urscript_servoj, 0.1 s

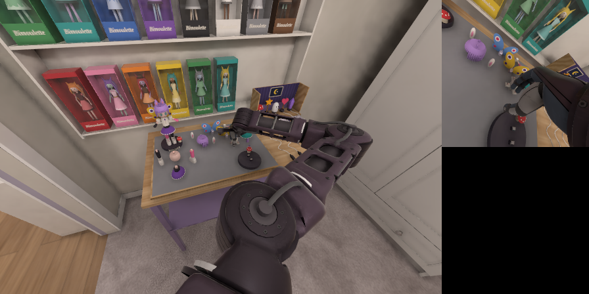R joints 96 126 -102 119 -131 68 -114, 220 -570 908, 0 -1 -100, 44 -90 1, 33, tips 13 17 105, 19 62 105, 5 62 105, -8 34 55, -18 33 50. Torso joints 616. Base. Head -68 43. Camera 80 -80 1348, 28 -67 -69, -93 -38 0
servoj([1.6825, 2.2048, -1.7835, 2.0840, -2.2832, 1.1812, -1.9981])
rq_move(152)
set_thumb([0.013, 0.017, 0.105])
set_index([0.019, 0.062, 0.105])
set_middle([0.005, 0.062, 0.105])
set_ring([-0.008, 0.034, 0.055])
set_little([-0.018, 0.033, 0.050])
set_torso([0.616])
set_base([0.000, 0.000, 0.0000])
set_head([-1.1835, 0.7559])

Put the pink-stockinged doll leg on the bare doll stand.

servoj([1.6778, 2.1123, -1.7526, 2.1064, -2.2298, 1.1712, -2.0687])
rq_move(151)
set_index([0.020, 0.062, 0.105])
set_little([-0.017, 0.033, 0.050])
set_base([0.000, 0.000, 0.0001])
